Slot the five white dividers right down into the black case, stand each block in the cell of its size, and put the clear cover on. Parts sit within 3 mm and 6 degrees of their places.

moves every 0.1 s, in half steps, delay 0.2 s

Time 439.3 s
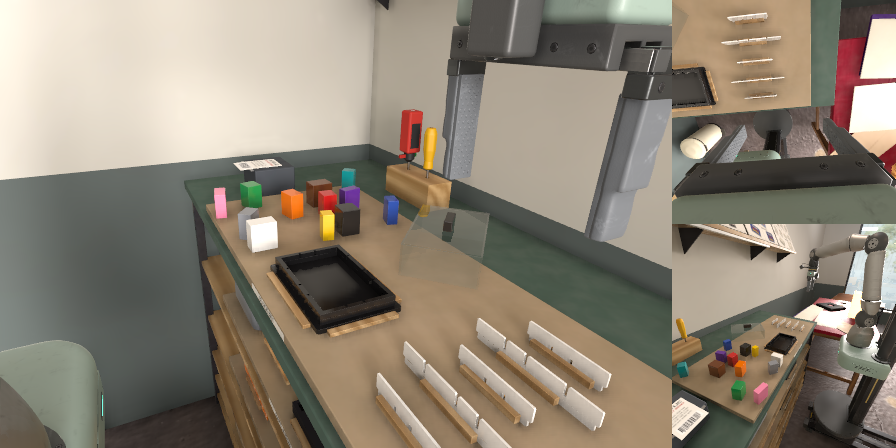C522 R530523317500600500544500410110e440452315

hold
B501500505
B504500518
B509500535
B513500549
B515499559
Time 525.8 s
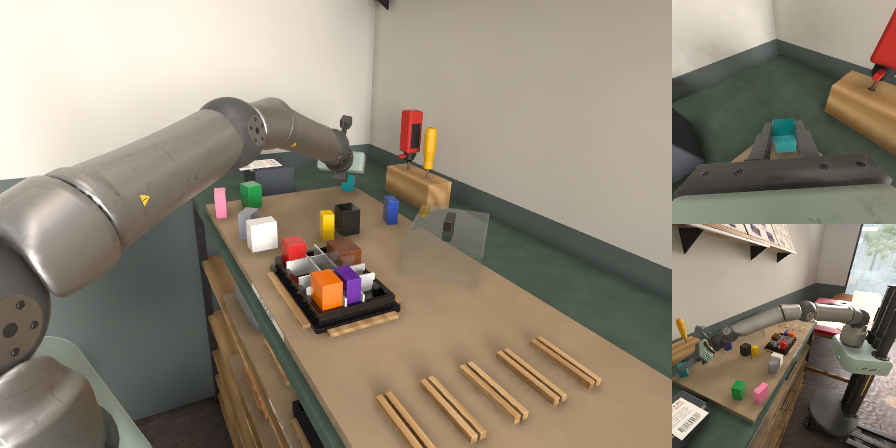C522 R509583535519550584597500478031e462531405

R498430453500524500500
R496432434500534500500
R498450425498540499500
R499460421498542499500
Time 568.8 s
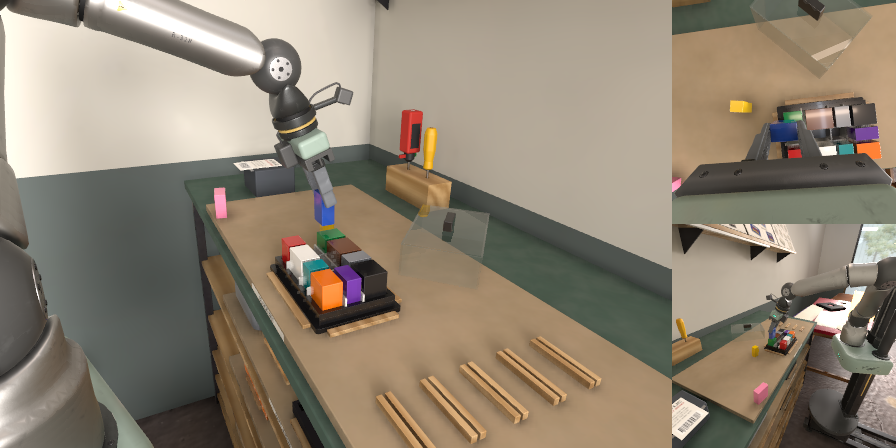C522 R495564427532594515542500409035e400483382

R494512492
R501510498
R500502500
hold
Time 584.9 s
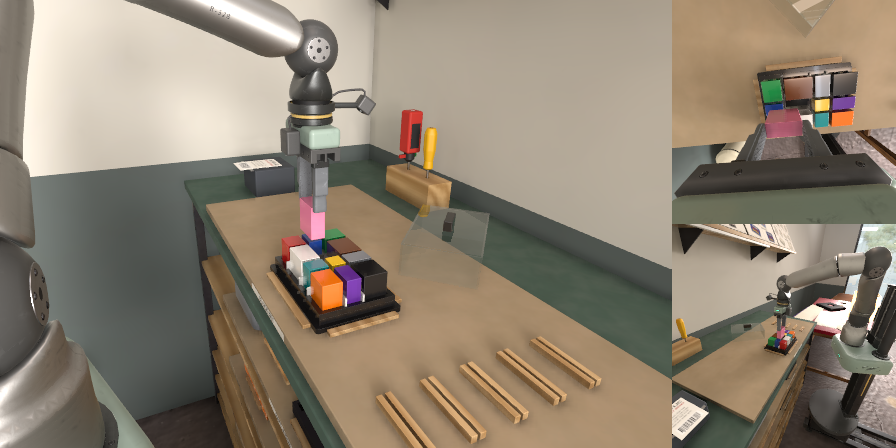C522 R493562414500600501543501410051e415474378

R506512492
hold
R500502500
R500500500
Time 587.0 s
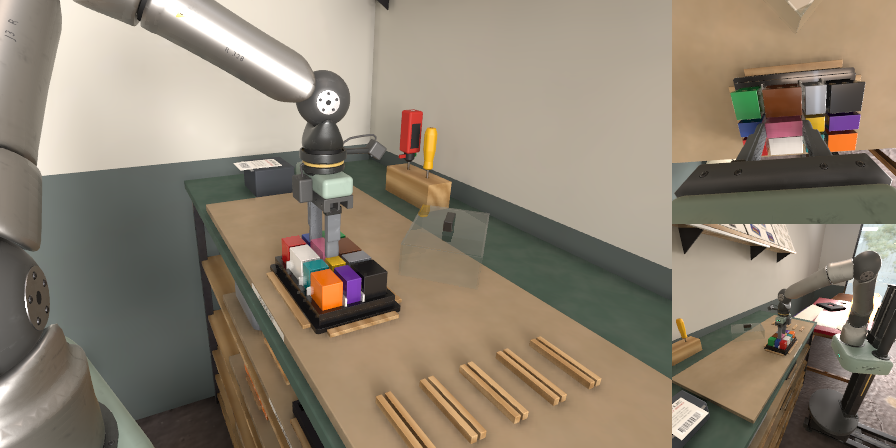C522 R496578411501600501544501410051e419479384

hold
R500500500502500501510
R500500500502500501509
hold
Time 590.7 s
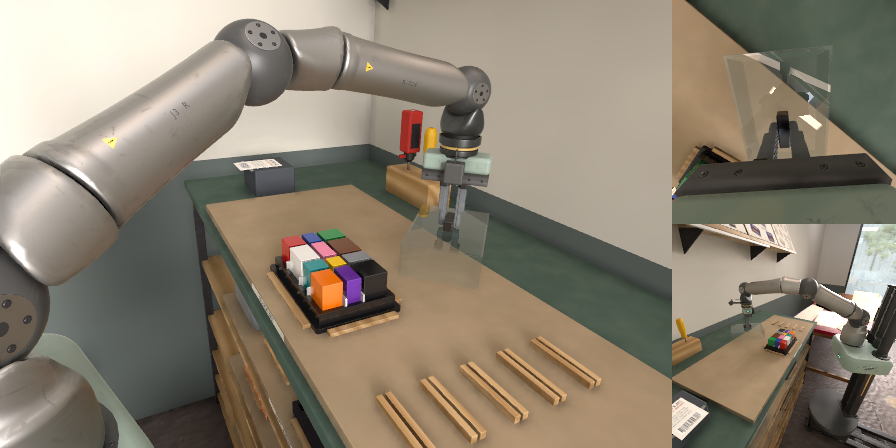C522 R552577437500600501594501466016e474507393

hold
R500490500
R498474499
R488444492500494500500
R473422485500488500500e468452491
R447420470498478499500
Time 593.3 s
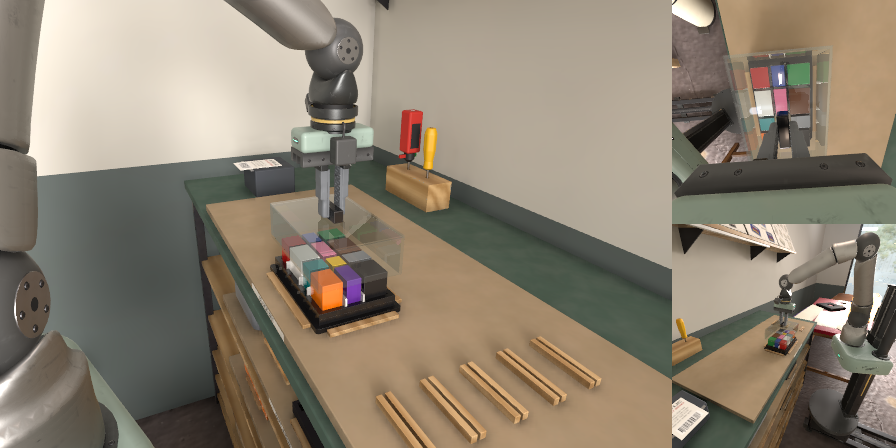C522 R499562407499600500590501544016e432461362

R500530500
R500524500
R500518500
R500510500
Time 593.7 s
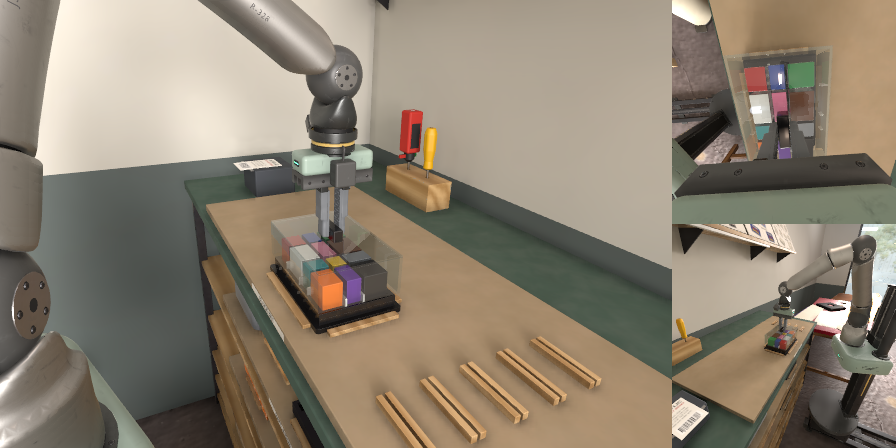C522 R499570407499600500590501544016e433464367

hold
hold
hold
R500506500
R500514500
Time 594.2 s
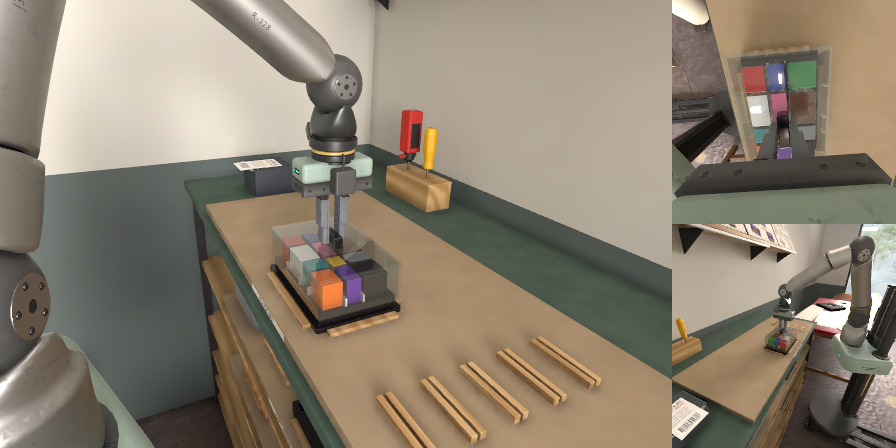C522 R499572407499600500590500544016e434465368

R500516500
R498510499
hold
R500502500
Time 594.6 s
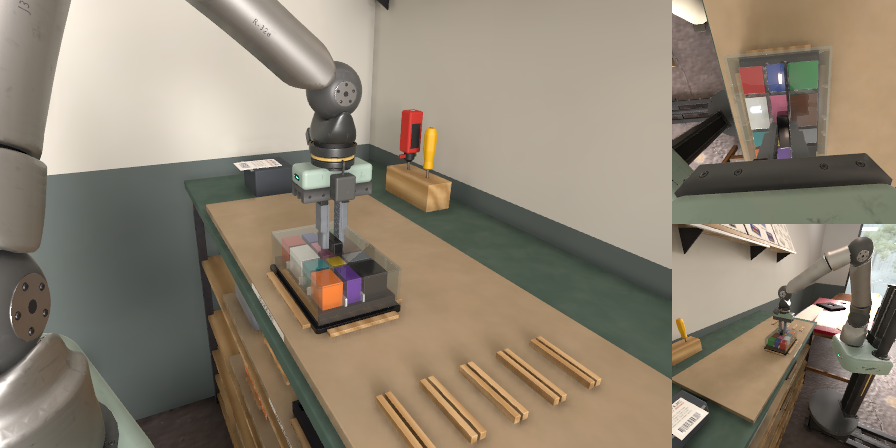C522 R499575407499600500590501544016e434465369

hold
hold
R500504500500500500513
hold
hold
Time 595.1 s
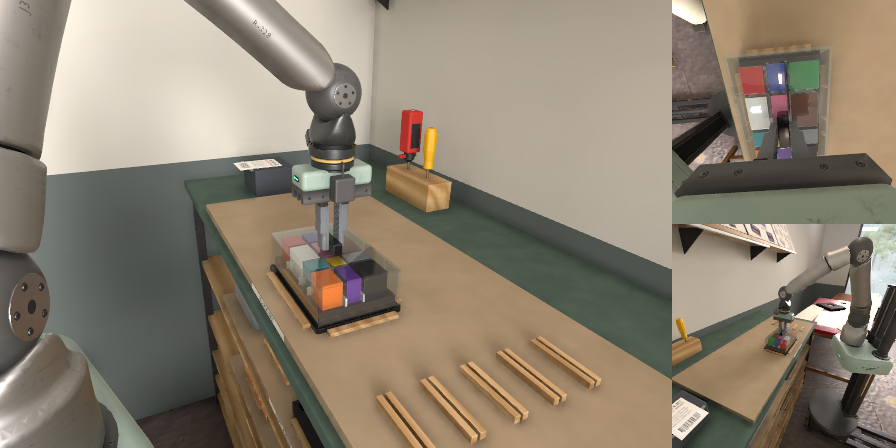C522 R499575407499600500590500544029e434465369

hold
R500494500
R500482500
R500460500
R500434500e488480468
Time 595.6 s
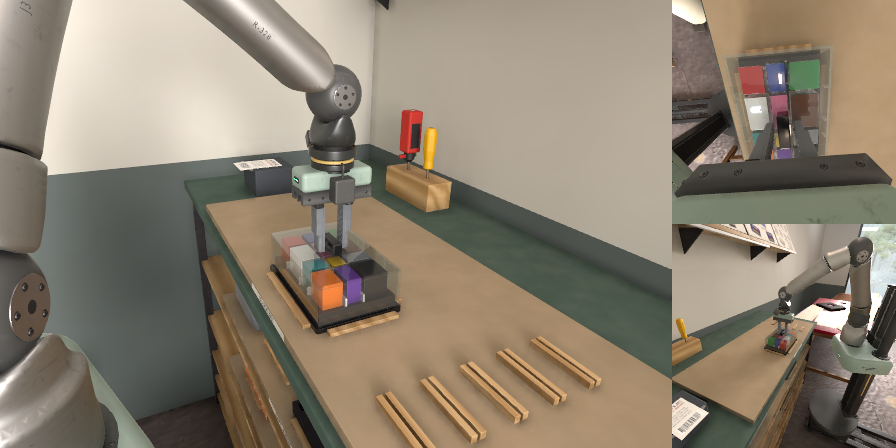C522 R499575407499600500590501544029e434465368

R500420500500500500540e486478461
R500420500500500500540e491478461
R501438498500500500534e495484469
R500464500
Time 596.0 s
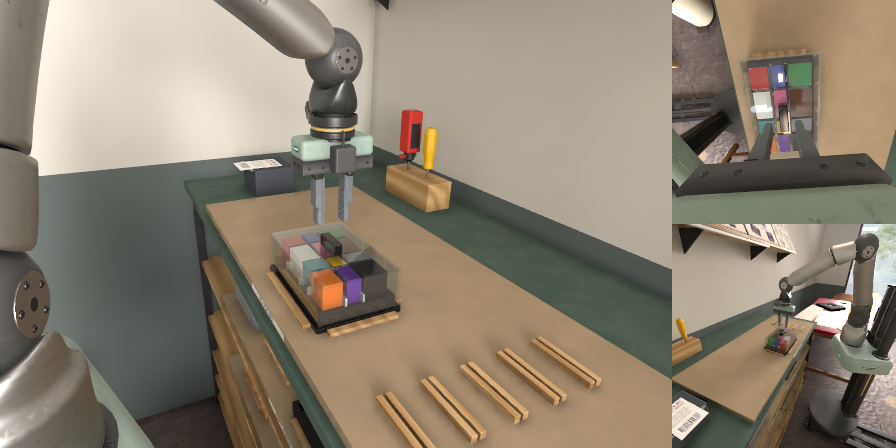C522 R498562407499600501590500544046e432461362

R499486502
hold
hold
hold
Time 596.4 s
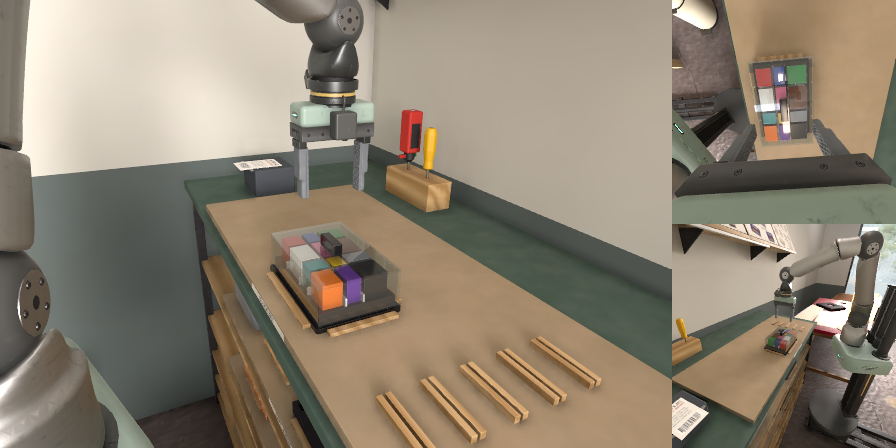C522 R498553407499600501590500544080e431459358

hold
hold
hold
hold
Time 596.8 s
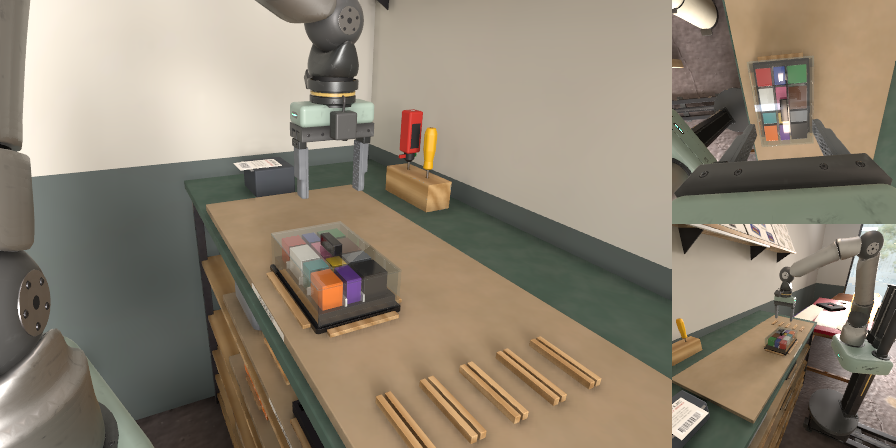C522 R499553407499600501590500544080e431459358

hold
hold
hold
hold
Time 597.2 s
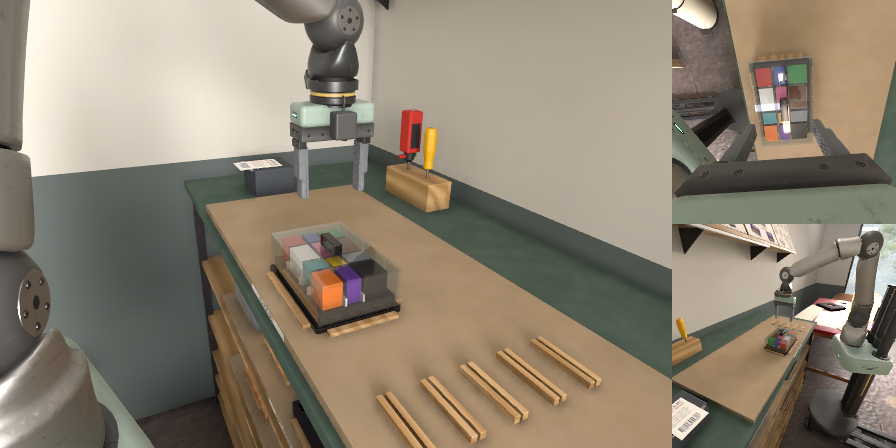C522 R499553407499600501590500544080e431459358

done
